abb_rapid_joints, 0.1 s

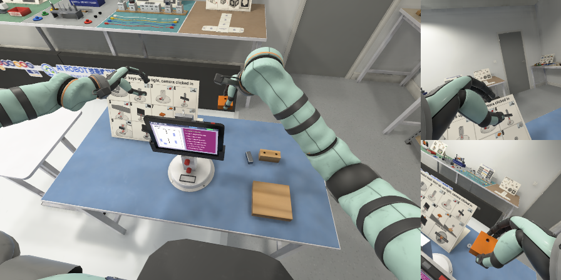R joints 56 12 -32 92 59 -105 91, 537 38 350, -1 34 -94, 100 3 0, 40, tips 13 13 105, 18 65 106, 3 67 105. L joints 44 83 -56 103 -115 4 -124, 551 298 362, 35 -61 -71, -91 -6 -40, 32, tips 12 -17 104, 17 -61 105, 4 -61 105. Torso joints 347. Base. Camera 87 14 731, 61 10 -79, 16 -99 0
T_ROB_R: MoveAbsJ [56.0,12.2,-31.7,91.9,59.2,-105.4,91.4], vmax, fine, tool0;
T_ROB_R: g_MoveTo 40.3;
T_ROB_R: Set_thumb [12.6,12.7,104.6];
T_ROB_R: Set_index [18.3,64.6,105.7];
T_ROB_R: Set_middle [3.0,66.8,104.7];
T_ROB_L: MoveAbsJ [44.4,83.3,-55.8,102.5,-114.6,4.4,-123.8], vmax, fine, tool0;
T_ROB_L: g_MoveTo 31.8;
T_ROB_L: Set_thumb [12.5,-17.1,104.2];
T_ROB_L: Set_index [17.3,-61.5,104.8];
T_ROB_L: Set_middle [3.8,-61.5,105.0];
Set_torso [347.5];
Set_base [0.0,0.0,0.0];

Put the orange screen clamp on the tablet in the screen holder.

T_ROB_R: MoveAbsJ [62.3,12.2,-40.6,91.4,61.8,-104.9,102.3], vmax, fine, tool0;
T_ROB_R: g_MoveTo 25.7;
T_ROB_R: Set_thumb [14.6,30.5,101.6];
T_ROB_R: Set_index [17.2,49.2,102.6];
T_ROB_R: Set_middle [2.8,65.2,104.0];
T_ROB_L: MoveAbsJ [44.4,83.3,-55.7,102.6,-114.5,4.4,-123.8], vmax, fine, tool0;
T_ROB_L: g_MoveTo 32.1;
T_ROB_L: Set_thumb [12.5,-17.2,104.2];
T_ROB_L: Set_index [17.3,-61.9,104.5];
Set_base [0.0,0.1,0.0];
